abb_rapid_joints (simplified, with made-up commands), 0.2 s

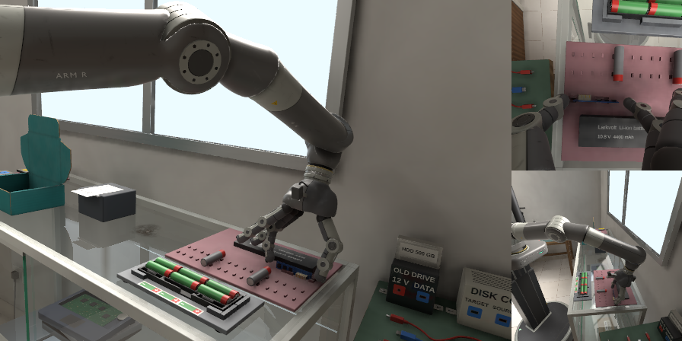R joints -3 74 25 44 -61 104 -131, 709 119 28, -30 -16 -94, -52 86 2, 97, tips 0 -61 176, 30 125 157, 0 59 178, -30 122 159. Torso joints 897. Base. Camera 315 -473 352, 43 88 -19, 90 -42 8
MoveAbsJ [-3.3,73.7,25.2,44.4,-61.3,103.8,-130.9], v10, fine, tool0;
g_MoveTo 96.9;
Set_thumb [0.0,-61.3,175.9];
Set_index [30.3,124.7,157.0];
Set_middle [0.0,58.9,177.9];
Set_ring [-30.3,122.4,159.1];
Set_torso [897.4];
Set_base [0.0,0.0,0.0];

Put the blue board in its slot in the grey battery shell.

g_MoveTo 87.0;
Set_thumb [0.0,-56.4,175.9];
Set_index [30.3,124.9,157.2];
Set_middle [0.0,54.0,177.9];
Set_ring [-30.3,124.5,157.0];
Set_base [-0.1,0.0,0.0];
